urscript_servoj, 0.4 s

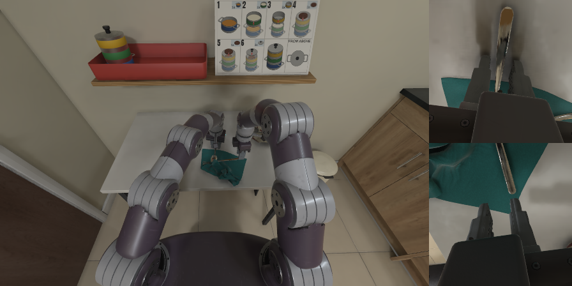R joints -8 36 9 90 -1 45 -87, 505 -129 61, 0 -1 -100, 100 10 0, 25. L joints -21 57 14 48 -2 53 11, 604 -10 14, 13 -2 -99, -20 -98 -1, 26. Torso joints 561. Base. Head 0 48. Camera 22 -1 685, 67 0 -74, 0 -100 0
servoj([-0.1391, 0.6223, 0.1620, 1.5646, -0.0141, 0.7893, -1.5211]) # right
rq_move(188) # right
servoj([-0.3628, 0.9981, 0.2432, 0.8382, -0.0392, 0.9304, 0.1836]) # left
rq_move(184) # left
set_torso([0.561])
set_base([0.000, 0.000, 0.0000])
set_head([-0.0012, 0.8380])

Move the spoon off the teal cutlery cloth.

rq_move(255) # left
set_base([0.000, 0.000, 0.0001])
